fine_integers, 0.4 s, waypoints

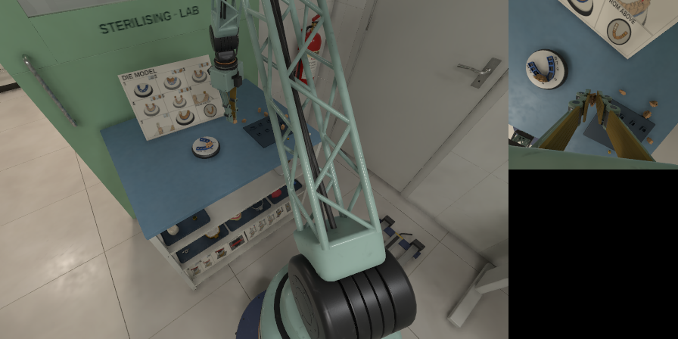R 815 -259 107, 1 -1 -100, 39 -92 1, 16. Base. Camera 43 165 761, 52 -37 -77, -58 -81 0
81468,-25876,10717,30662,6195,66,1605,0,0,0

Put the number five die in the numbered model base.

80423,-15507,10560,31360,1949,26,926,0,3,0
